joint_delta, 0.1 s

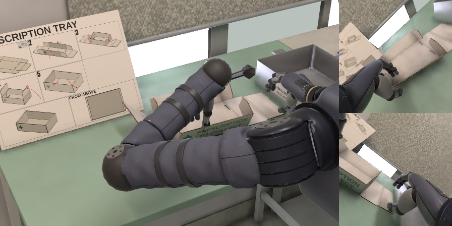R joints 73 51 -109 136 -17 -91 104, 496 -171 74, 62 -4 -78, 78 -6 62, 50, tips 15 14 124, 23 80 125, 6 80 125, -10 40 66, -22 39 60. L joints 62 34 -66 118 38 -91 63, 515 78 79, 0 0 -100, -99 14 0, 39, tips 15 -20 124, 23 -73 126, 6 -74 125, -10 -40 66, -21 -39 60. Torso joints 676. Base. Camera -473 782 882, 72 -44 -54, -53 -84 -1

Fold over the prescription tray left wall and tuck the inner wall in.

R496472483478466488514501t500499500i500500500m500500500l500500500 L487498491487483518499495t500497500i500502500m500503500r500500499l501500500 B500500500
